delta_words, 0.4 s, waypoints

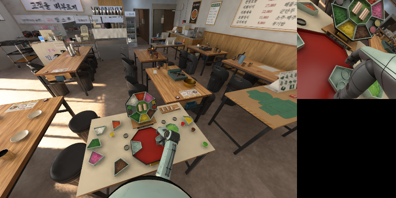R 108 825 447, 0 100 1, -26 -1 97, 100, tips 20 -3 149, 31 115 150, 8 116 150, -13 48 79. Base. Head 1 40. Camera 1684, 0 64 77, 100 0 0

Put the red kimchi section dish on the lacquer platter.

R left 25 up 21 away 4 tipaway 0 open 13t500493499i499507500m500507500r500500500 B500500500 E500501
